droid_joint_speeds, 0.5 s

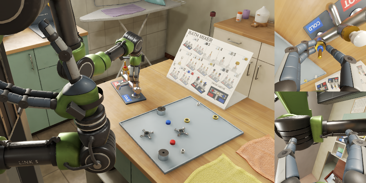R joints 2 -44 135 0 95 0, 76 -220 1464, -72 3 69, -69 2 -72, 126, tips 0 -75 146, 12 74 147, -12 74 147. L joints 49 -1 95 -15 -59 -155, 351 565 972, -1 -3 -100, 34 94 -3, 25, tips 0 23 145, 12 -20 146, -12 -18 146. Torso joints 843. Base. Camera 220 -660 1666, 10 84 -53, 99 -11 0

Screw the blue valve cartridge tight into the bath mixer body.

[0.00, 0.00, 0.00, 0.00, 0.00, 0.00, 0.00, 0.000, 0.000, 0.000, 0.000, 0.000, 0.000, 0.000, 0.000, 0.000, -0.14, 0.31, -0.38, -0.61, -1.17, 2.02, 0.73, 0.000, 0.004, 0.002, 0.000, -0.009, 0.000, 0.000, -0.007, 0.000, 0.000, 0.000, 0.000, 0.000]
